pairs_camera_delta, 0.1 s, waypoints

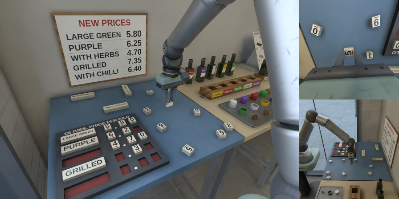R 82 4 696, -2 86 50, -85 25 -46, 29. Base. Camera 413, 2 -86 -50

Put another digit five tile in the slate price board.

position x=-17 y=+14 z=-20 rotation rx=+0.2 ry=-10.7 rz=-6.1 grip=-10 | base forward=+0 left=+0 turn_left=+0.0
